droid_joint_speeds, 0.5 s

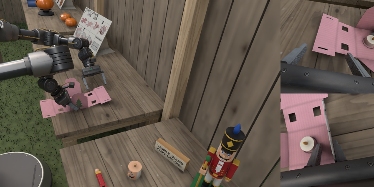R joints 99 -9 -122 115 -69 -39 22, 477 6 17, 57 12 -81, 22 -98 1, 31. L joints 58 42 -59 88 -55 7 -137, 607 171 41, 25 -74 -63, -97 -22 -12, 105. Torso joints 670. Base. Camera 513 -1007 819, 25 78 -57, 97 -24 10

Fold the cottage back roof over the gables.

[0.00, 0.00, 0.00, 0.00, 0.00, 0.00, 0.00, 0.72, -0.03, -0.05, -0.03, -0.22, -0.04, 0.22, -0.03, 0.04, 0.000, 0.000, 0.000, 0.000]
